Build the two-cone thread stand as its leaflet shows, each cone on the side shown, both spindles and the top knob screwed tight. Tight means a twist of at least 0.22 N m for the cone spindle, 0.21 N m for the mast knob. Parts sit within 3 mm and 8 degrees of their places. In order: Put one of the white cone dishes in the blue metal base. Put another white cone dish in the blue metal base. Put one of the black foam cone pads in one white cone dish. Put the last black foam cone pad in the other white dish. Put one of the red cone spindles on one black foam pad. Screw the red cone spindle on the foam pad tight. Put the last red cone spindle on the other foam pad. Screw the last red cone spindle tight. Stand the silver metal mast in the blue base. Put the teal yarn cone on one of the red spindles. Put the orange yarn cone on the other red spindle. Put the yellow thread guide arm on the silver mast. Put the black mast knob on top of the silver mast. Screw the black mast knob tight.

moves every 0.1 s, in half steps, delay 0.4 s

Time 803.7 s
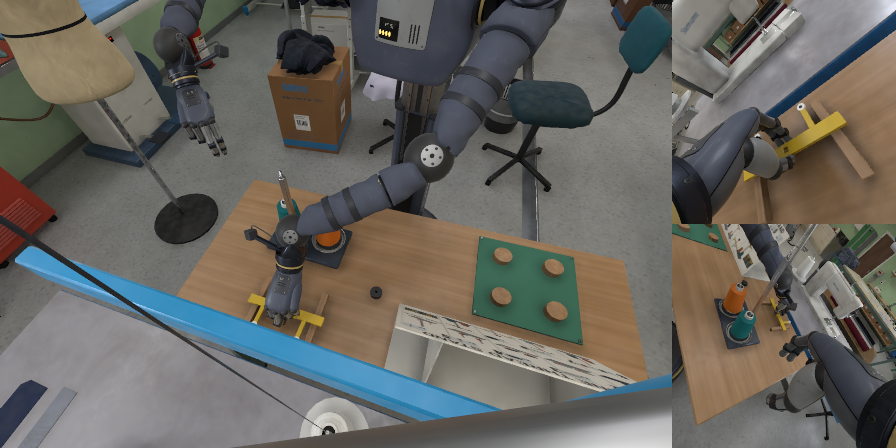C553 R416621413500600500537500407062t515508625i524585626m506585626r490540566l479539560e414553510 L456679324500600500533500594017t515469624i523438625m506438625r490460561l479460554e538603368

L484452497496506505500
L472434494492512508500r499499499l500499499
L460408491488516512500
L456392492487518514500e500460474
L452384495487520514500r500499499e496454474
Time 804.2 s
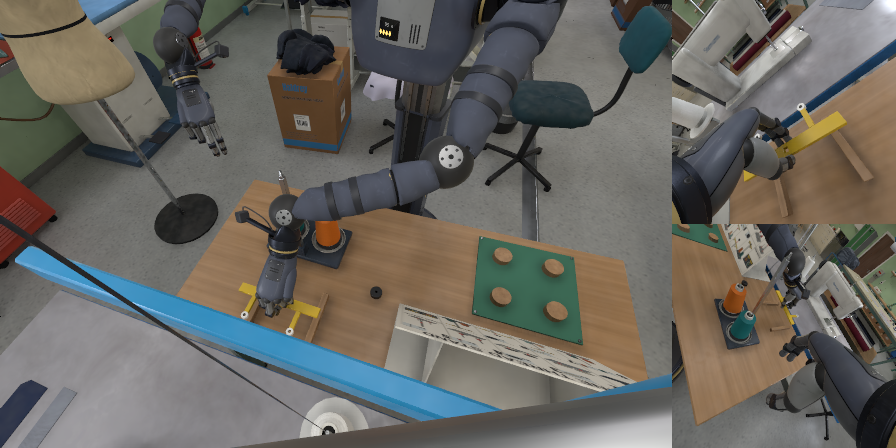C553 R416621413500600500537500407062t515508625i524585626m506585626r490540566l479539560e414552510 L455662323499600499534501594017t515469624i523438625m506438625r490459558l479459552e543598359

L449382497485522515500e494456480
L448384499485524515500e492456483
L449384502485526515500e491456485
L449386506484526517500e490458489
L450386511484528517500e489458491
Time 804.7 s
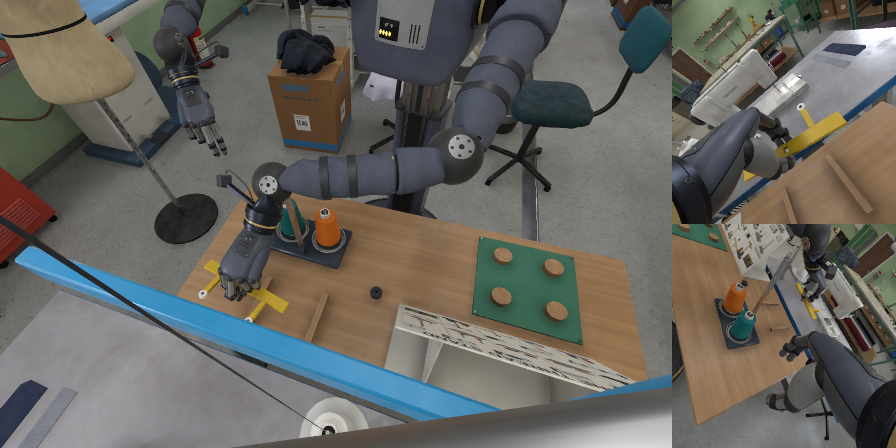C553 R416621413500600500537500407062t515508625i524585626m506585626r490540566l479539560e414553510 L443635321486598489548517586017t515469624i523438625m506438625r490458556l478458551e543589353

L447386516482530516500e485454494
L447388521482532516500e486456496
L448388525482534516500e486452498
L450390530479536517500e485454500
L453392538478540516500e484454502
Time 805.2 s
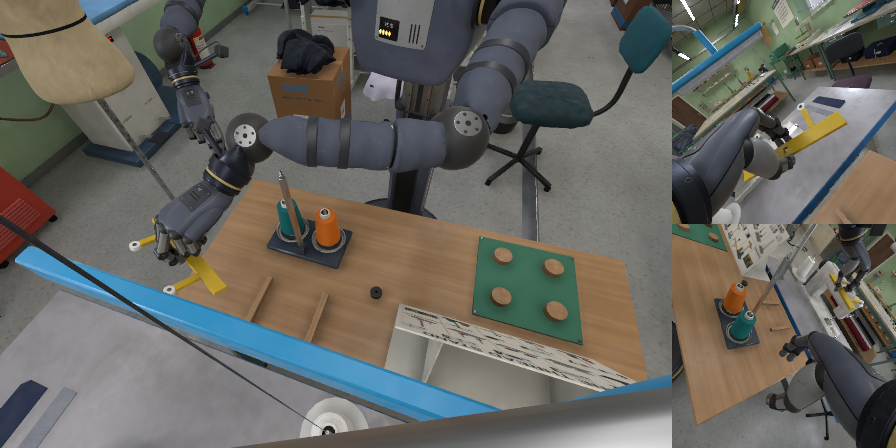C553 R416621413500600500537500407062t515508625i524585626m506585626r490540566l479539560e414552510 L428602322467592479564538567017t515469624i523438625m506438625r490458556l478458551e540577349

L458400547477542514500e488454503
L462408553477544514500e488446503
L468424554477542512500
L477440549481538509500
L486456542484532506500
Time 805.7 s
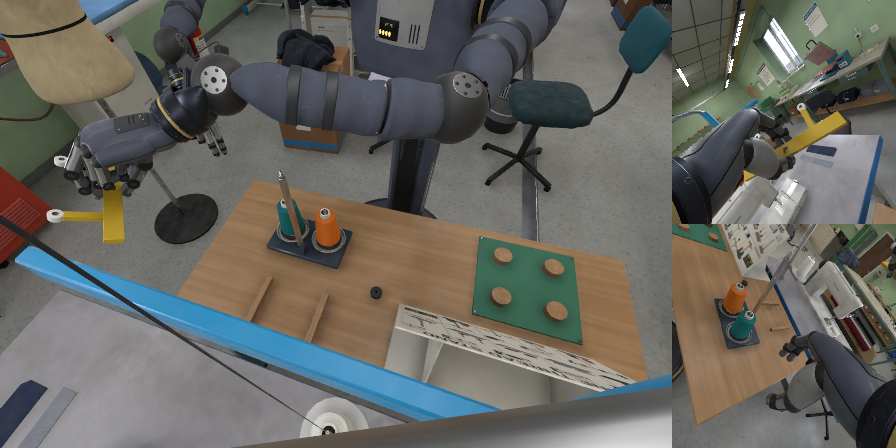C553 R416621413500600500537500407062t515508625i524585626m506585626r490540566l479539560e414553510 L412571331447582477575558532017t515469624i523438625m506438625r490458556l478458551e536564349

L490464537485528504500e495470507
L495472537485526504500e496476505
L497474536488526503500e493486506
L499478537488526502500e488498508
L501480538486528503500e490504509
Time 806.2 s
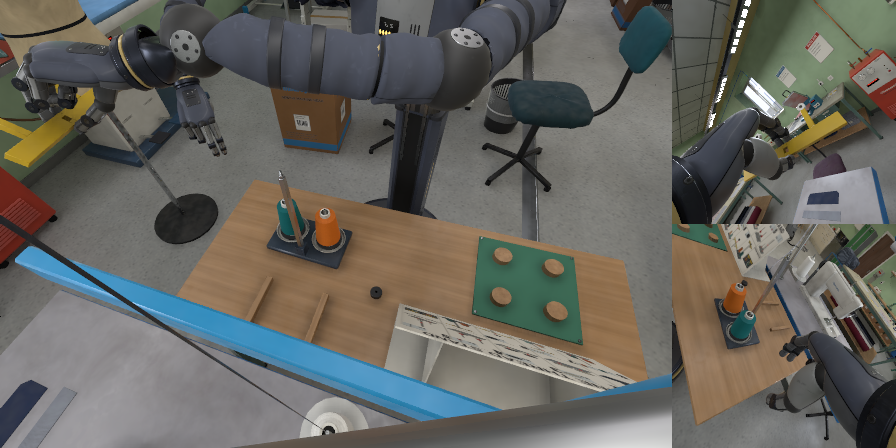C553 R416621413500600500537500407062t515508625i524585626m506585626r490540566l479539560e414553510 L405554344434573484575566493017t515469624i523438625m506438625r490458556l478458551e533551351

L506482542484532502500e490504509
L509482550480538500500e488494512
L517484555477544497500e489484515
L527486559476548496500e487474514
L536494557475552493500e491468516
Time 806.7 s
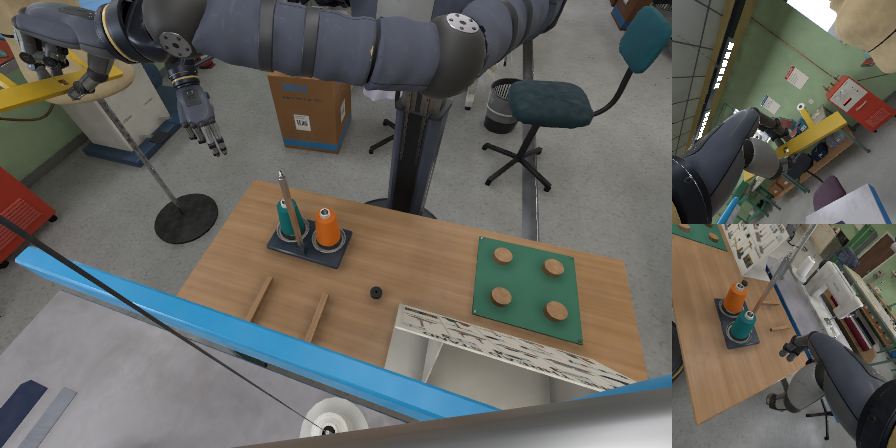C553 R416621413500600500537500407062t515508625i524585626m506585626r490540566l479539560e414553510 L404547355429570492567565466017t515469624i523438625m506438625r490458556l478458551e531548353

L548504551472552488500e491464516
L556518542471552485500e494470515
L562530533472552484500
L571542522475552478500
L578554510474550475500
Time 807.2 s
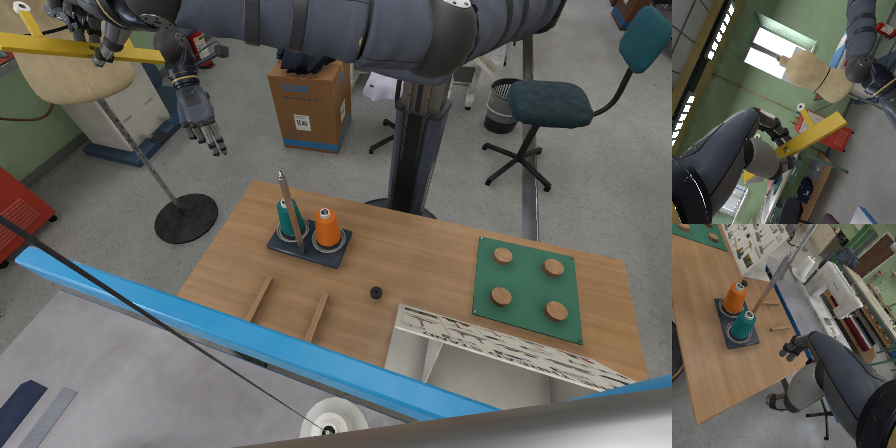C553 R416621413500600500537500407062t515508625i524585626m506585626r490540566l479539560e414552510 L411544371432573508546550427017t515469624i523438625m506438625r490458556l478458551e528543356

L584566497473548473500
L588578488472544468500
L586586478473540467500e507508494
L583592470476536465500e505510493
L579596469479532467500e505522489
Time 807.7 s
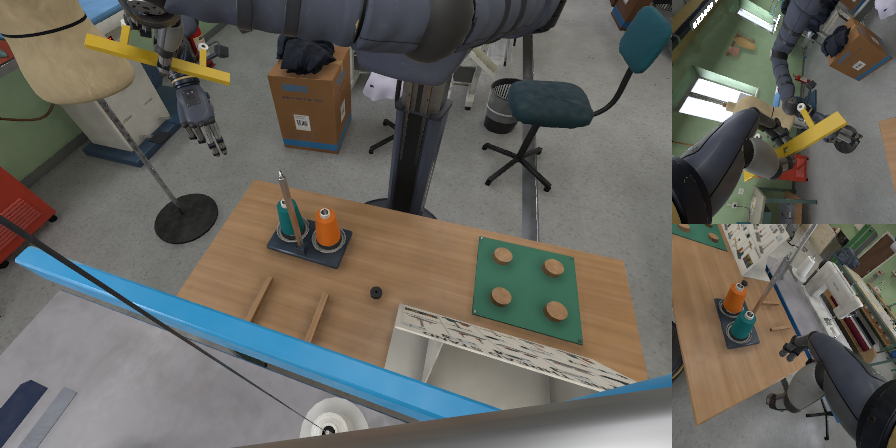C553 R416621413500600500537500407062t515508625i524585626m506585626r490540566l479539560e414552510 L430555378452586516509523403017t515469624i523438625m506438625r490458556l478458551e526539359

L573596466480528470500e508528486
L562584468483522473500
L551570474486516477500
L534550482490510483500
L520530489493504491500
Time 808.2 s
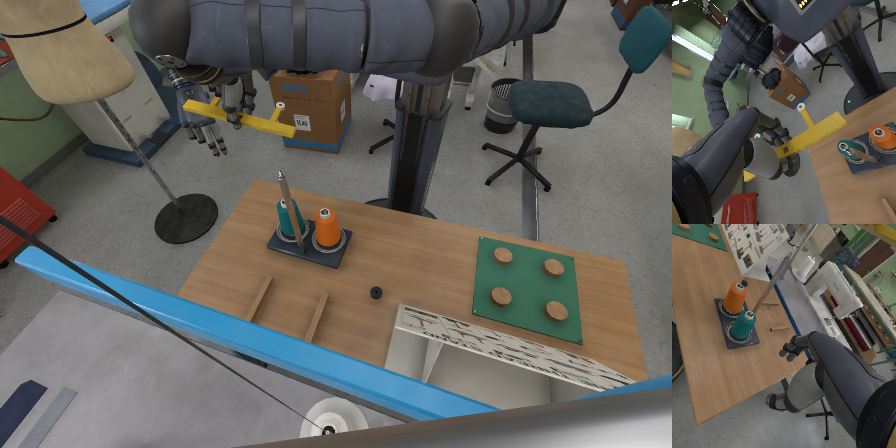C553 R416621413500600500537500407062t515508625i524585626m506585626r490540566l479539560e414553510 L454580372483598508478504403017t515469624i523438625m506438625r490458556l478458551e528542356

L509514495495502496500
hold
hold
hold
hold
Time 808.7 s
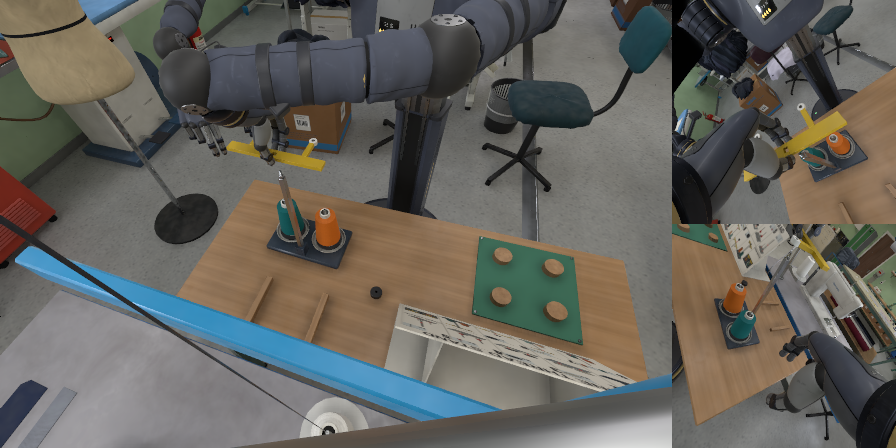C553 R416621413500600500537500407062t515508625i524585626m506585626r490540566l479539560e414552510 L464594366499600500467499406017t515469624i523438625m506438625r490458556l478458551e530548354

L502512501501500498500
L503526499502500496500
L501534498
L500534500501498498500
L500532500e497514501
L500528500500500500500e497508503
L502520501
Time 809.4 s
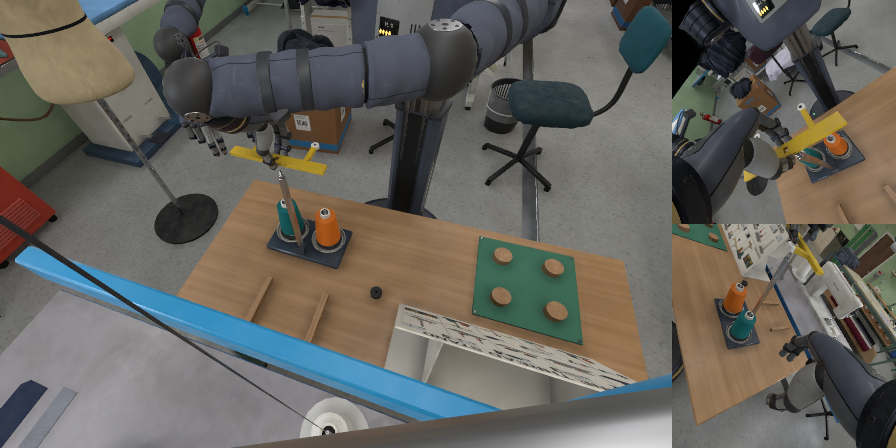C553 R416621413500600500537500407062t515508625i524585626m506585626r490540566l479539560e414552510 L465598366501600500467500406017t515469624i523438625m506438625r490458556l478458551e529550354

L502512501
L500506500
hold
hold
hold
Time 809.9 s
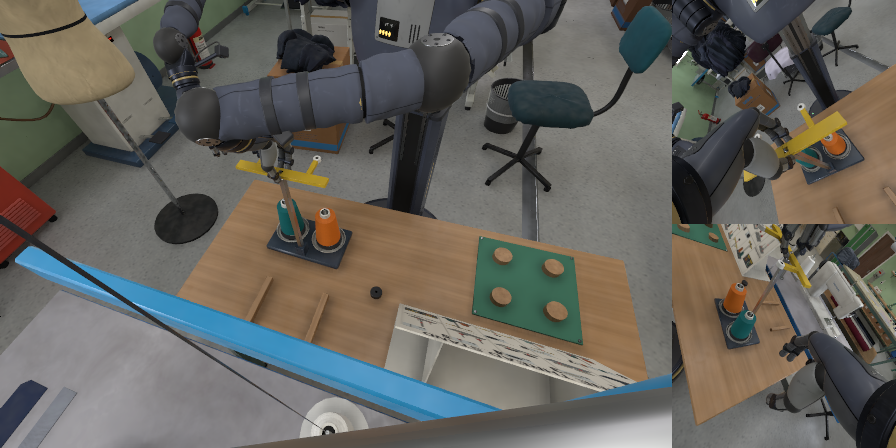C553 R416621413500600500537500407062t515508625i524585626m506585626r490540566l479539560e414553510 L465606366502600500467501405017t515469624i523438625m506438625r490458556l478458551e529554354

hold
L500502500t501489497i499506498m500505498
L501506498t499500500i500501500m500501500
Lt500501500i500498500m500499500
Lt500502500i500497500m500497500
Lt500503500i500496500m500496500
Lt500507500i500493500m500492500r500501502l500501501
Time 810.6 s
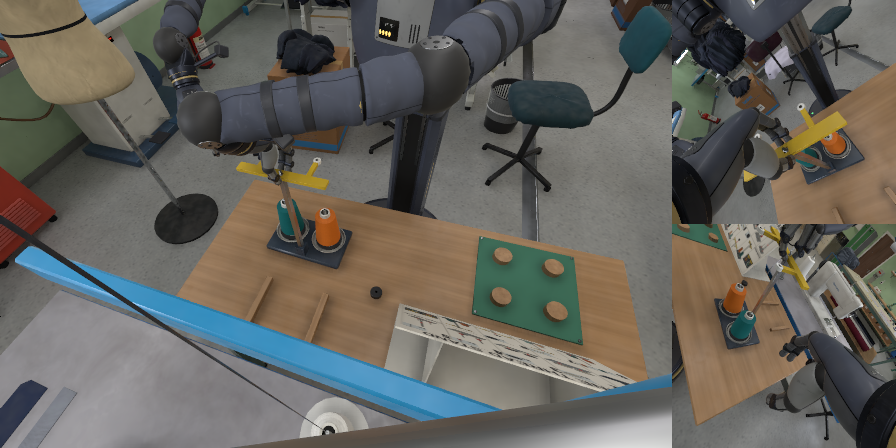C553 R416621413500600500537500407062t515508625i524585626m506585626r490540566l479539560e414553510 L465607366502600500467501405017t514470624i523438625m506437625r490458556l478458551e528555355

Lt501506500m500494500r500503503l501503503
Lt501503500r500501506l500502505
Lr500501504
Lr500500503l500500502
L500496500r500500502l500499503
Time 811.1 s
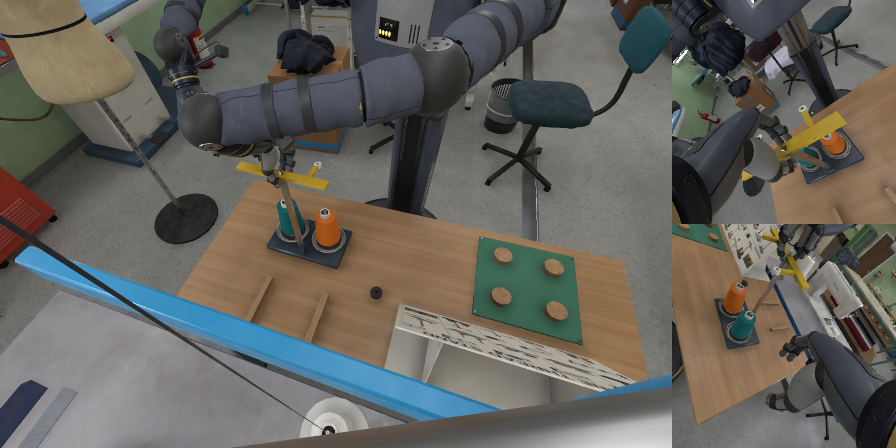C553 R416621413500600500537500407062t515508625i524585626m506585626r490540566l479539560e414553510 L465608366502600500467501405030t514476625i524432626m506431625r490459557l478459551e528555355

L500482500r500500502
L502464501500498500500t500504500i500496500m500496500r500500502
L511442494500490500500t500505500i500495500r500500502l501500501
L524428484500478500500r500500502e543462466
L542444473500460500500e576464446
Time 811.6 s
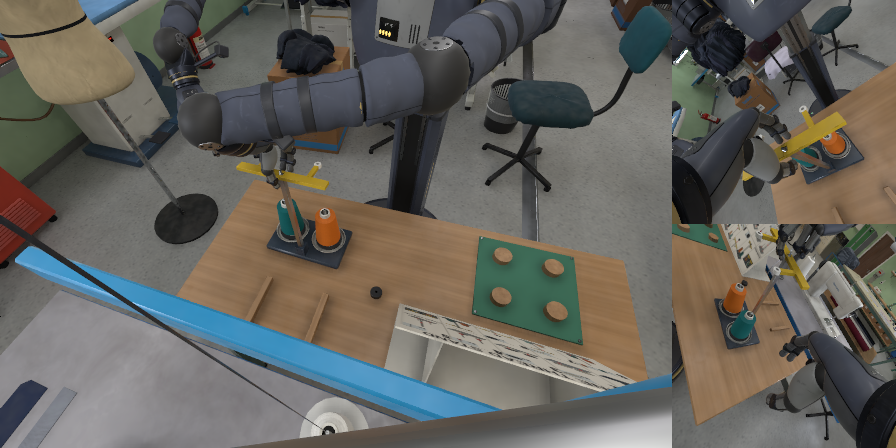C553 R416621413500600500537500407062t515508625i524585626m506585626r490540566l479539560e414553510 L465607366502600500467501405034t515477624i524429626m506429625r490460563l478460557e528555355

L557470464502446501500l500501501
L562486457502442501500
L562492457502440501500
L561496461500440500500e617492461
L560498463500442500500e614486473
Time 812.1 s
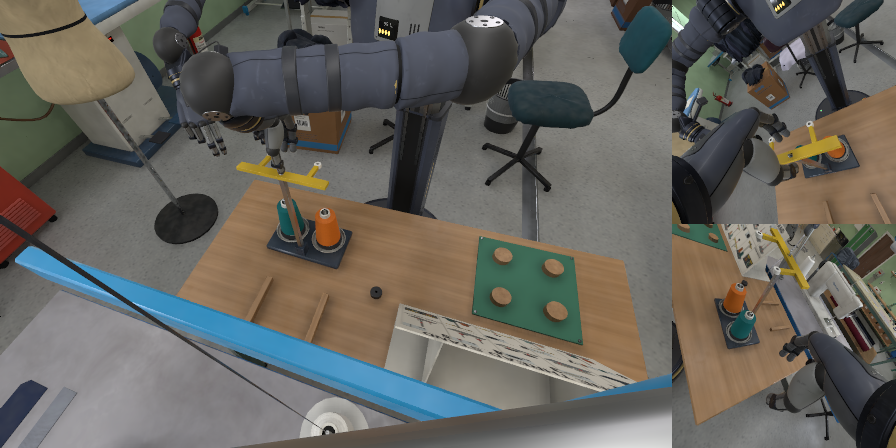C553 R416621413500600500537500407062t515508625i524585626m506585626r490540566l479539560e414552510 L471592362502600500490500400043t515482624i524424626m506425625r490460566l479460559e538547347

L558498462500442500500
L559500460500440500500
L561504459499442502500
L561510461499442502500e604496506
L558532462500442500500e597500512
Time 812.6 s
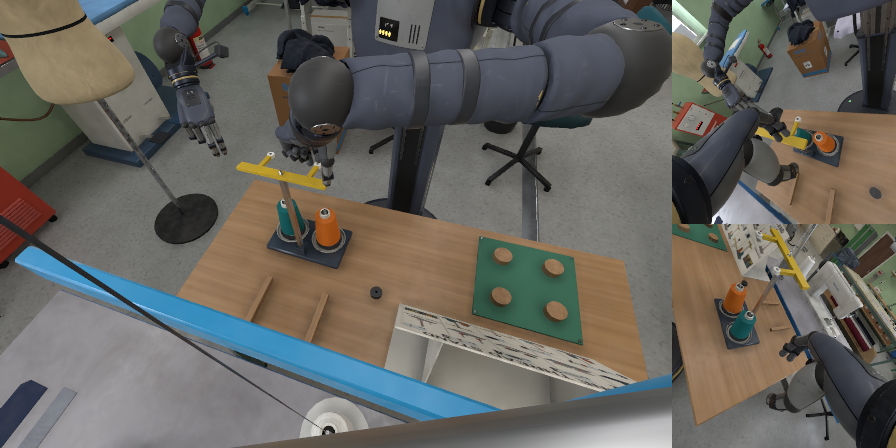C553 R416621413500600500537500407062t515508625i524585626m506585626r490540566l479539560e414553510 L488591351501600501546500411043t515482624i524424626m506425625r490460566l478461560e570545335

L555558465500446500500e583512514
L543588471500458500500e562528512
L531612479500468500500e536536507
L522624485500478500500e516536503
L516624489498486499500
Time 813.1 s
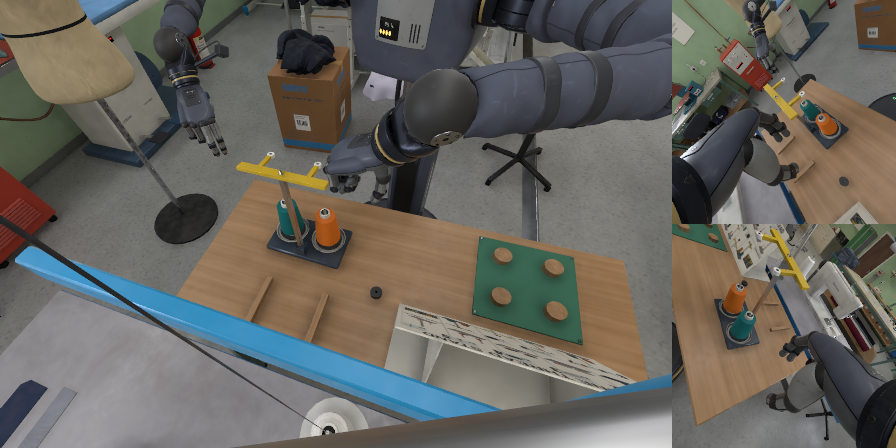C553 R416621413500600500537500407062t515508625i524585626m506585626r490540566l479539560e414552510 L505596340500600500586500450043t515482624i524424626m506425625r490460566l478461560e600544335

L509624493498490499500
L506624496500492500500
L506624496500494500500e481550498
L506620496e474552500
L503604499
